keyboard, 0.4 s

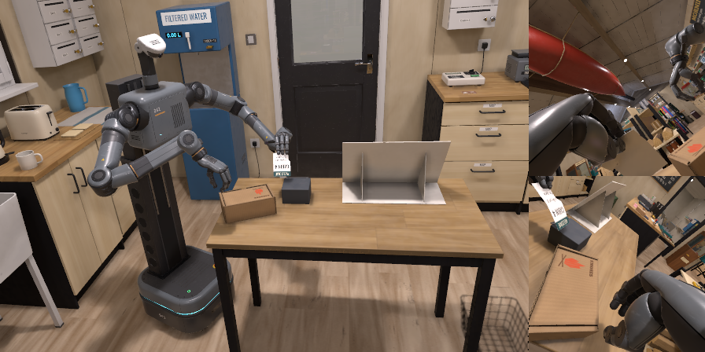R -241 750 1465, -2 100 0, 96 2 -29, 25, tips 17 26 123, 25 67 124, 6 67 124, -14 67 121. L 9 742 1722, -3 47 -88, 2 88 47, 0, tips 16 -43 122, 24 -54 124, 6 -53 125, -13 -47 119. Base. Camera 1725, -4 44 90, 100 8 0

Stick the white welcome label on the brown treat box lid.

L> a65 r2 s64 q6
